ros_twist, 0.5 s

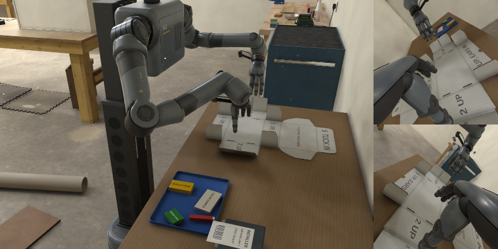R 403 -1 134, 0 13 -99, -8 99 13, 96, tips 17 -10 122, 29 105 124, 6 106 125, -18 105 121. L 389 354 134, 2 -13 -99, -24 96 -13, 96, tips 17 11 122, 29 -103 124, 6 -106 124, -18 -105 121. Base. Camera 660 -1161 741, -34 82 -47, 93 37 -2

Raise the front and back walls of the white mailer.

right_twist: {linear: {x: -0.126, y: 0.064, z: -0.021}, angular: {x: -0.29, y: -0.50, z: 0.04}}
right_gripper: {position: 0.076}
right_thumb: {thumb_x: 0.000, thumb_y: 0.013, thumb_z: 0.000}
right_index: {index_x: -0.001, index_y: -0.016, index_z: 0.001}
right_middle: {middle_x: 0.000, middle_y: -0.014, middle_z: 0.000}
right_ring: {ring_x: 0.001, ring_y: -0.013, ring_z: 0.001}
left_twist: {linear: {x: 0.105, y: -0.046, z: -0.015}, angular: {x: 0.07, y: 0.46, z: -0.16}}
left_gripper: {position: 0.072}
left_thumb: {thumb_x: 0.000, thumb_y: -0.013, thumb_z: 0.000}
left_index: {index_x: -0.002, index_y: 0.017, index_z: 0.000}
left_middle: {middle_x: 0.000, middle_y: 0.014, middle_z: 0.000}
left_ring: {ring_x: 0.001, ring_y: 0.012, ring_z: 0.000}
cmd_vel: {linear: {x: 0.000, y: 0.000}, angular: {z: 0.000}}
